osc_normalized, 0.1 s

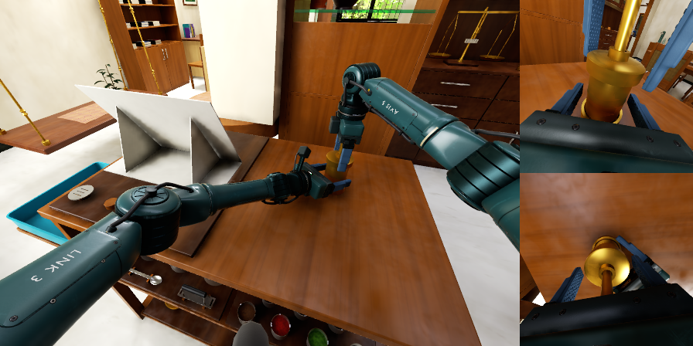R 615 -245 110, 0 0 -100, -98 21 0, 88. L 613 -242 50, 44 -88 -18, -89 -45 0, 81. Base. Camera 116 -3 442, 79 -3 -61, -3 -100 0

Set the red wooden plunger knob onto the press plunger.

[-0.004, -0.003, 0.040, 0.000, -0.006, 0.007, -0.60, -0.016, 0.034, -0.002, -0.001, 0.001, 0.004, -0.47, 0.000, 0.000, 0.000]
